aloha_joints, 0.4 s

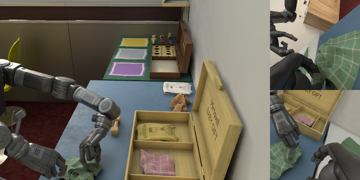R joints 83 75 -58 122 -103 71 -129, 477 -280 932, 0 24 -97, 100 0 0, 38, tips 15 21 124, 23 73 125, 6 73 125, -10 40 66, -22 39 59. L joints 89 -6 -72 36 123 -75 -113, 578 -164 849, 20 -49 -85, 73 66 -20, 16, tips 15 -31 124, 24 -62 125, 7 -63 125, -10 -40 66, -21 -39 59. Torso joints 181. Base. Camera 804 -889 1561, -8 88 -47, 100 8 -1
[1.550, -0.102, -1.258, 0.621, 2.139, -1.304, -1.967, 0.17, 0.015, -0.031, 0.124, 0.024, -0.062, 0.125, 0.007, -0.063, 0.125, -0.010, -0.040, 0.066, -0.021, -0.039, 0.059, 1.454, 1.316, -1.012, 2.128, -1.799, 1.245, -2.246, 0.39, 0.015, 0.021, 0.124, 0.023, 0.073, 0.125, 0.006, 0.073, 0.125, -0.010, 0.040, 0.066, -0.022, 0.039, 0.059, 0.181, 0.000, 0.000, 0.000]

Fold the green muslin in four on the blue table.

[1.544, -0.100, -1.259, 0.635, 2.135, -1.296, -1.961, 0.09, 0.015, -0.036, 0.124, 0.023, -0.058, 0.125, 0.007, -0.059, 0.125, -0.010, -0.040, 0.066, -0.021, -0.039, 0.059, 1.454, 1.316, -1.012, 2.128, -1.799, 1.245, -2.246, 0.39, 0.015, 0.021, 0.124, 0.023, 0.074, 0.125, 0.006, 0.073, 0.125, -0.010, 0.040, 0.066, -0.021, 0.039, 0.059, 0.181, 0.000, 0.000, 0.000]
